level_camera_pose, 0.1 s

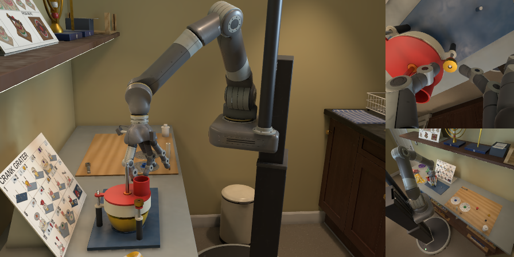R -169 508 1166, 2 99 -11, 55 8 83, 36, tips 0 -31 176, 30 111 168, 0 28 178, -30 114 165. Base. Camera 672, 1 28 96, 100 -3 0
R458627542502599489555508583036t500500500i500500500m500500500r500500500 B500500500

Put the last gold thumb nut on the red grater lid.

R458621544502599489552508585037i500512491m500501501r500508494
